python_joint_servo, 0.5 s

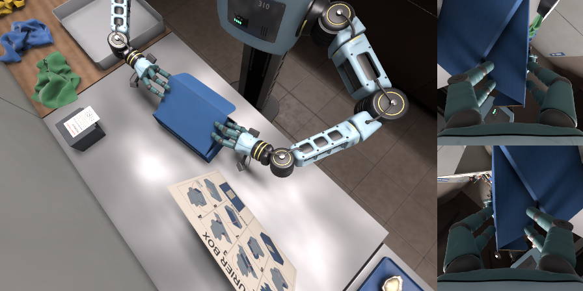R joints 73 75 -87 110 -23 47 -50, 445 -135 960, 10 94 -31, -64 -18 -75, 51, tips 19 -34 131, 19 34 131, -19 34 131, -19 -34 131. L joints 73 62 -84 96 -25 60 -51, 468 112 958, -8 -95 -31, 59 -30 75, 52, tips 18 34 131, 19 -34 131, -19 -34 131, -19 36 131. Torso joints 629. Base. Camera 680 253 1577, -24 -19 -95, -55 83 -2
right.servo_j([1.276, 1.316, -1.517, 1.928, -0.409, 0.820, -0.878])
right.gripper.move(0.051)
right.move_thumb(0.019, -0.034, 0.131)
right.move_index(0.019, 0.034, 0.131)
right.move_middle(-0.019, 0.034, 0.131)
right.move_ring(-0.019, -0.034, 0.131)
left.servo_j([1.274, 1.082, -1.465, 1.668, -0.443, 1.043, -0.894])
left.gripper.move(0.052)
left.move_thumb(0.018, 0.034, 0.131)
left.move_index(0.019, -0.034, 0.131)
left.move_middle(-0.019, -0.034, 0.131)
left.move_ring(-0.019, 0.036, 0.131)
torso.move(0.629)
base.move(0.000, 0.000, 0.000)

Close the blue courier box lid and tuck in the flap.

right.servo_j([1.261, 1.329, -1.516, 1.945, -0.407, 0.798, -0.932])
right.move_index(0.019, 0.034, 0.132)
right.move_middle(-0.019, 0.033, 0.132)
right.move_ring(-0.019, -0.033, 0.131)
left.servo_j([1.251, 1.095, -1.454, 1.680, -0.447, 1.030, -0.941])
left.move_index(0.019, -0.034, 0.132)
left.move_middle(-0.019, -0.031, 0.131)
left.move_ring(-0.019, 0.029, 0.130)
